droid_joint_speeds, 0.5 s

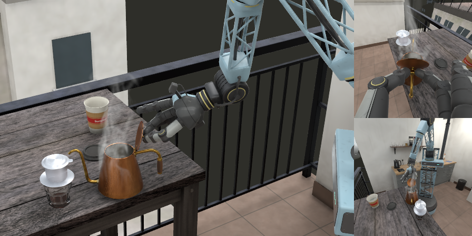R joints 4 36 -24 134 128 59 -69, 692 -123 1182, 80 27 -54, 32 -95 1, 10, tips 0 -19 175, 30 103 173, 0 15 177, -30 95 176. Torso joints 739. Camera 316 1315 2062, 18 -86 -49, -98 -21 2

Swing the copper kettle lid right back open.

[0.00, 0.00, 0.00, 0.00, 0.00, 0.00, 0.00, 0.84, 0.000, -0.016, 0.001, 0.000, 0.012, -0.008, 0.000, 0.018, 0.001, 0.000, 0.021, -0.010, 0.000]
